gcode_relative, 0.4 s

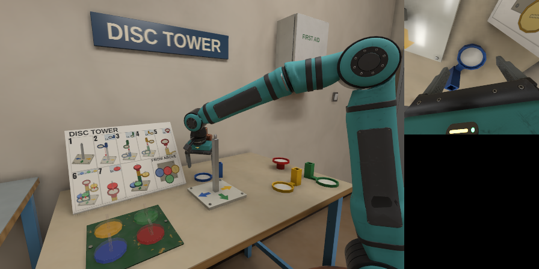R 566 369 68, 17 -13 -98, 61 79 0, 106. Camera -235 631 369, 93 -31 -18, -32 -95 -2

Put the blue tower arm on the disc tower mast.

G91 G1 X0.1 Y-0.2 Z-1.3 A0.1 B0.0 C-0.5 S106.0
